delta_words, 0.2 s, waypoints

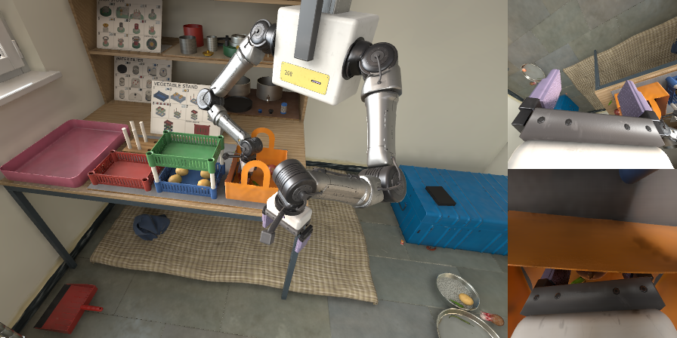R -22 782 893, -21 98 -3, -13 0 99, 76. L 98 525 392, 0 100 0, -73 0 68, 94. Base. Camera 813, 2 63 77, 100 -4 0

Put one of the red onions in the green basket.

R up 1 close 37 L right 0 B500500500
